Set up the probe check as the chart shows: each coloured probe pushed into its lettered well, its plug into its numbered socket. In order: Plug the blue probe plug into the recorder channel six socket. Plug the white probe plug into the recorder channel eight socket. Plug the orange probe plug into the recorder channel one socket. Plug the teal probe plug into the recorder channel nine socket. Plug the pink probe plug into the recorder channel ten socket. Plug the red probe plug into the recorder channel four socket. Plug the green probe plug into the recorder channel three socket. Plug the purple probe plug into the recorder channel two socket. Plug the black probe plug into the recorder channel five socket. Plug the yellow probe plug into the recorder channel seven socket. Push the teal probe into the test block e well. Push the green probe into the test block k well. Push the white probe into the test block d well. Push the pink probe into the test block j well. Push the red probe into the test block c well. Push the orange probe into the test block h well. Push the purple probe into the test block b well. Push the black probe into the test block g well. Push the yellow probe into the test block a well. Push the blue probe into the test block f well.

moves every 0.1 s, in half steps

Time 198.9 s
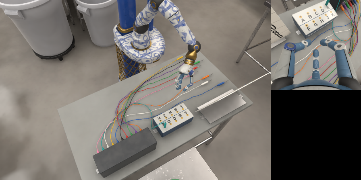C556 R559745420474575440416512553030t500477646i519511647m480512647e524654502

R564510616532518476500
R565514614529516478500
R565516614526516478500
R565518614525514480500
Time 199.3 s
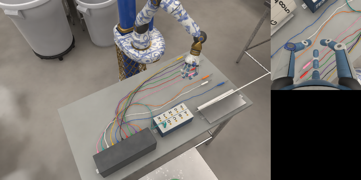C556 R572748444481589458425515564030t500477646i519511647m480512647e524651506

R564520616525514480500
R564522616525514480500
R564524613525514480500
R564524613523512481500
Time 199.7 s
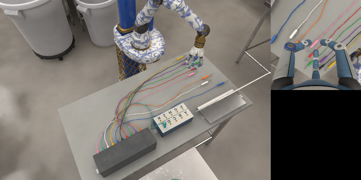C556 R584752466490595472432514572030t500477646i519511647m480512647e527651509

R562524611523512481500
R560524608522512480500
R548526587518510484500
R537528564513508491500
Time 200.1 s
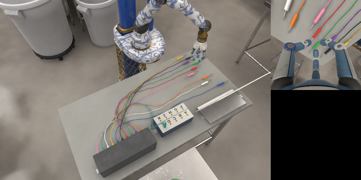C556 R598758490503599487441512580030t500477646i519511647m480512647e530652511

R527532541509504495500
R519534526
R509522513
hold
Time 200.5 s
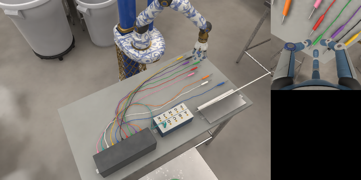C556 R603764497504599491443510581030t500477646i519511647m480512647e535655509

hold
hold
R491520503500502500500
R486540505
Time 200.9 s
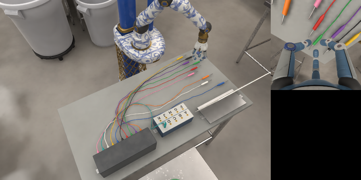C556 R602766497505599491443510582030t500477646i519511647m480512647e535655509

R484548506500502500500
R486546505
R490538504500502500500
R496530501t500502501i499499500m502499500
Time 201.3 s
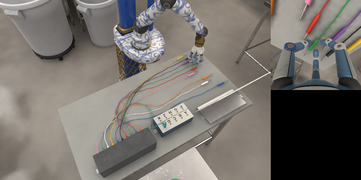C556 R600775498505599491444510582030t500477646i519511647m480512647e539657508

R500522500t500503499i495497498m506497498
R500514500t500502500i497499500m503498500
R500508500t500505500i495498500m505497500
R500506497i497498501
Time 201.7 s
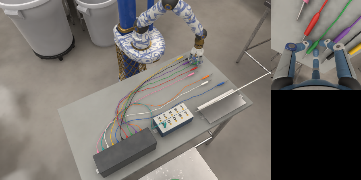C556 R600778498505599491445510583022t500480646i516509646m484509646e540659507

Rt500505500i496498500m503498500
Rt500505500i496498500m504498500
Rt500502499i499499499m501499499
Rt500510495i489493494m511493494
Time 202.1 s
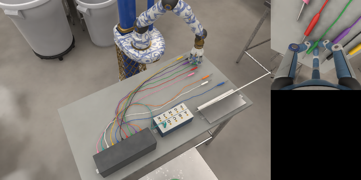C556 R600779498504599491445510583015t500484647i513508646m487508646e540659507

Rt500518489i479487485m521488486
Rt500523486i474484481m525485481
Ri480484484m518485485
Rt500523487i482484486m516485487
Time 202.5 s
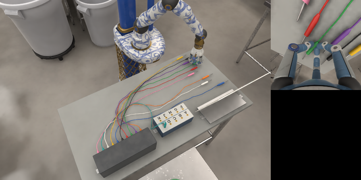C556 R600779497505599491445510583006t500486646i506507643m495507643e541659507

Ri483484486m515484487
Ri483483486
hold
R500498500
R499476499497498503500i484482485m514483486
R495450491493496507500t500524485
